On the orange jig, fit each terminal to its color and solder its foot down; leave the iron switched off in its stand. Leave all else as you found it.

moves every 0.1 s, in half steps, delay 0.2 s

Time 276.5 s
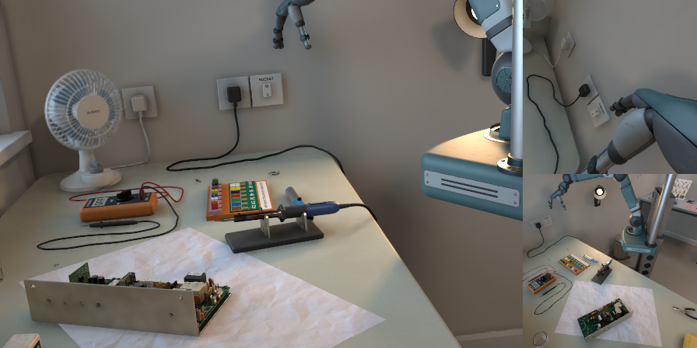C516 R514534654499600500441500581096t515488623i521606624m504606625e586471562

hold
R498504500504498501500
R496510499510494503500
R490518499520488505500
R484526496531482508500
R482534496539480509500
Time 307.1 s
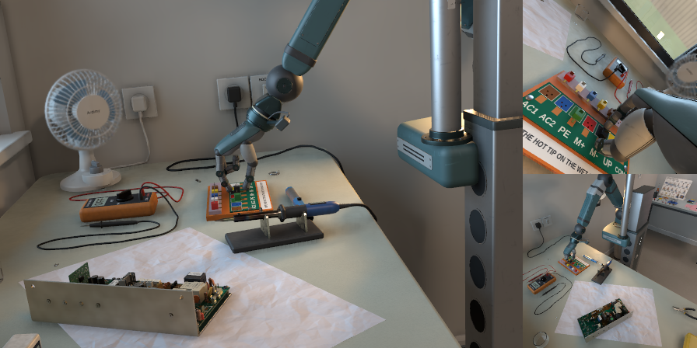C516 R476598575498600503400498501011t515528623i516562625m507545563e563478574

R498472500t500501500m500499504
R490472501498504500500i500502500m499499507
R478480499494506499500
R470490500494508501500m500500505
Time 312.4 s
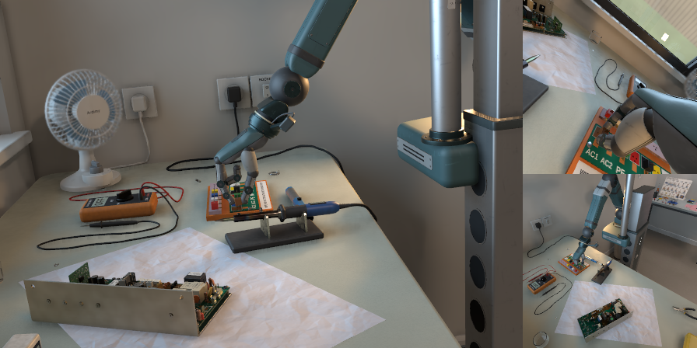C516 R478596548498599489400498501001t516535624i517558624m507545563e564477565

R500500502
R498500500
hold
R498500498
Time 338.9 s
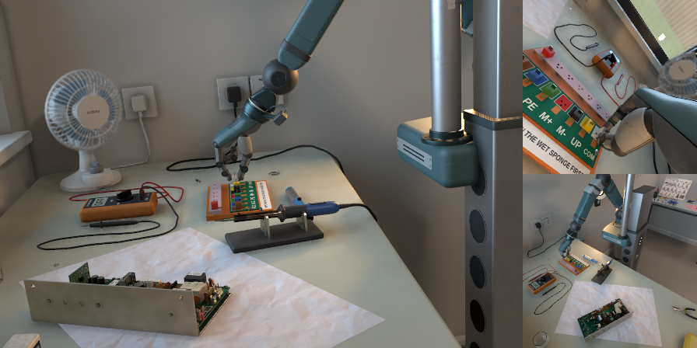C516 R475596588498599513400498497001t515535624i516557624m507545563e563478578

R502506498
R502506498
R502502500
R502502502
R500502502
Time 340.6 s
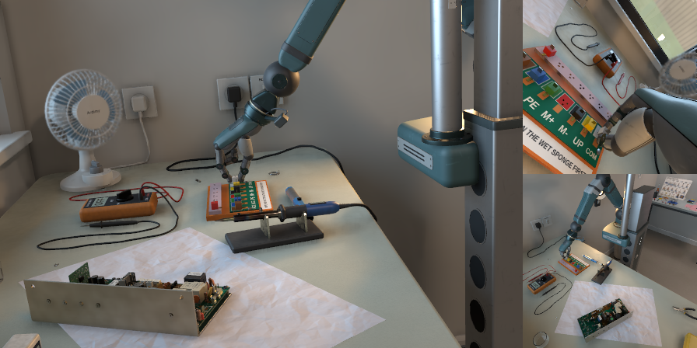C516 R475597588497599513400498497001t515535624i516558624m507545563e563479578

R502492500
R500492500
hold
hold
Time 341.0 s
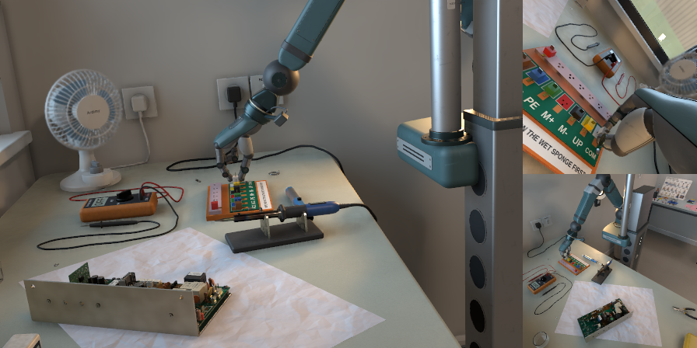C516 R475596588498599513400498497001t515535624i516558624m507545563e563478578

hold
R500504502
R502508502
R502506500
R502504500
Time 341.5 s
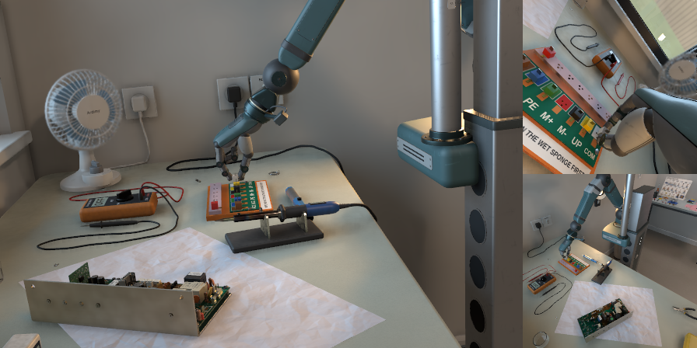C516 R475596588498599513400498497001t515535624i516558624m507545563e563478578

hold
R500504502
hold
R498504500
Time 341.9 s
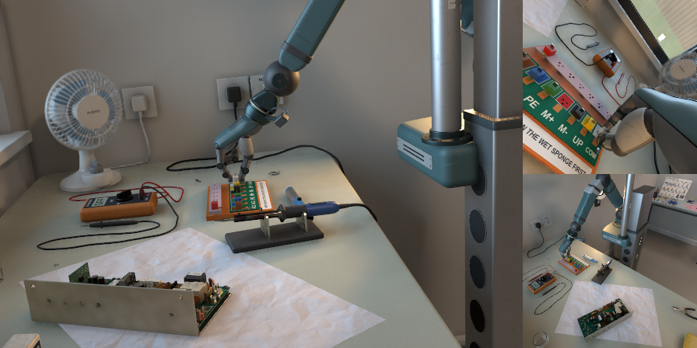C516 R475596588498599513400498497001t515535624i516558624m507545563e563478578

R500504498
R503504496
R502506498
R502508502
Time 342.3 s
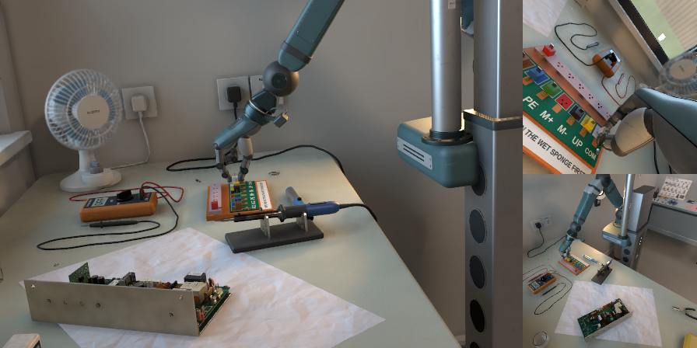C516 R475597588498599513400498497001t515535624i516558624m507545563e563479578

R502510502
R502512500
hold
hold
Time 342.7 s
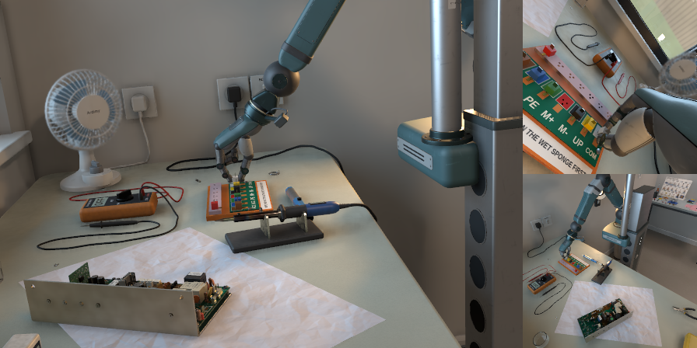C516 R475597588498599513400498497001t515535624i516558624m507545563e563479578

R500502500
R502494500
R502494500
hold
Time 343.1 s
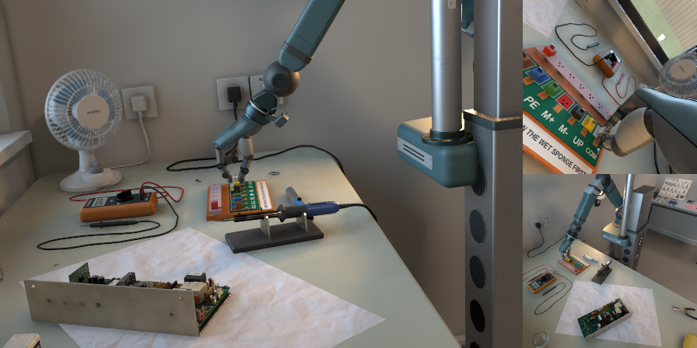C516 R475596588498599513400498497001t515535624i516558624m507545563e563479578

hold
hold
R500502500
R500506500
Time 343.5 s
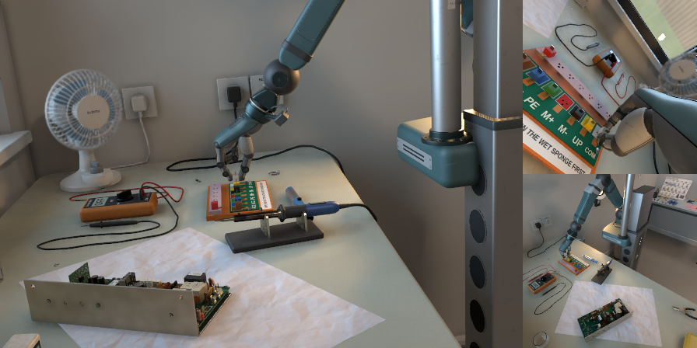C516 R475596588498599513400498497001t515535624i516558624m507545563e563478578

R500506500
R502504500t502515494i502488496
R502504502
R499504504
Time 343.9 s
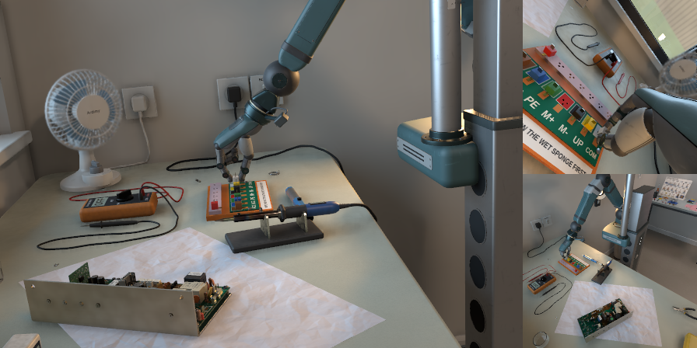C516 R475596588498599513400498497001t515535624i516558624m507545563e563478578

R498504502
R498504498
hold
R500504498
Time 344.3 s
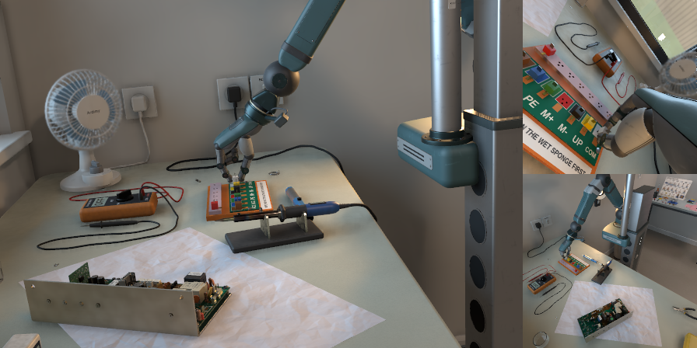C516 R475597588498599513400498497001t515536623i516558624m507545563e563479578

R502506500
hold
R500510502
R500512500t503513496
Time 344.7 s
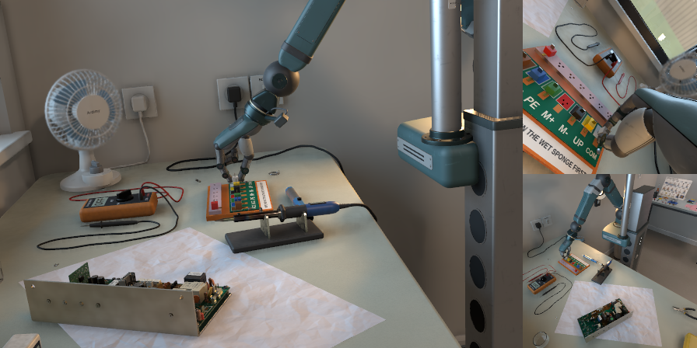C516 R475597588498599513400498497001t515535623i516558624m507545563e563479578

R500512500
hold
hold
R502504500
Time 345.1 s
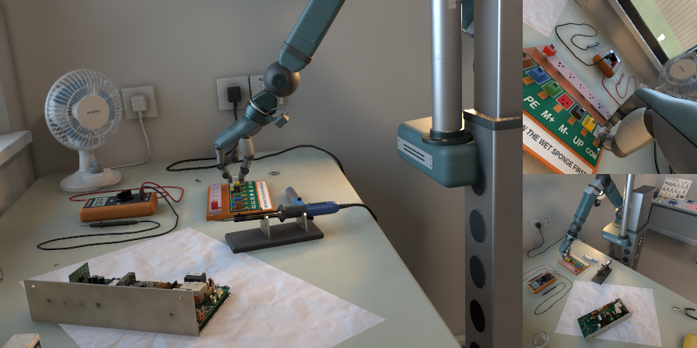C516 R475597588497599513400498497001t515535623i516558624m507545563e563479578

R502498500
R500494500504494501500
R500494500510488501500
hold
